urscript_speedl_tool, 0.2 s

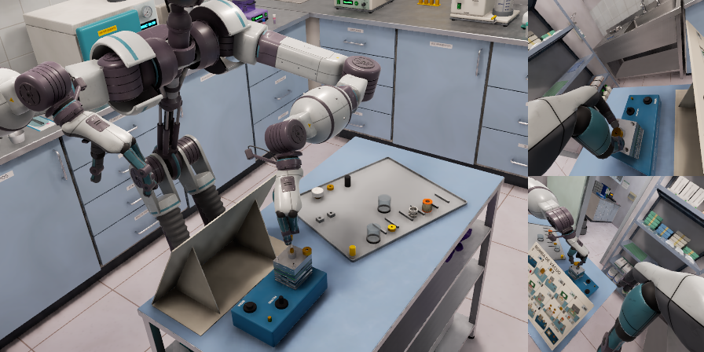R -363 611 1002, 0 100 1, 93 0 -37, 119, tips 21 -14 152, 30 130 154, 6 130 155. L -13 880 1119, 0 100 1, -7 -1 100, 8, tips 21 -39 153, 23 -79 155, 9 -56 78. Base. Camera 1075, -5 53 85, 100 8 0

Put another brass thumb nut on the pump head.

speedl(in_tool([0.000, 0.000, 0.000, 0.00, 0.00, 0.00]), a=5) # right
rq_move(0) # right
set_thumb([0.000, 0.000, 0.000]) # right
set_index([0.000, 0.000, 0.000]) # right
set_middle([0.000, 0.000, 0.000]) # right
speedl(in_tool([0.106, -0.095, 0.038, 0.00, 0.00, 0.06]), a=5) # left
rq_move(255) # left
set_thumb([0.000, 0.000, 0.000]) # left
set_index([0.000, 0.000, 0.000]) # left
set_middle([0.000, 0.000, 0.000]) # left
set_base([0.000, 0.000, 0.00])
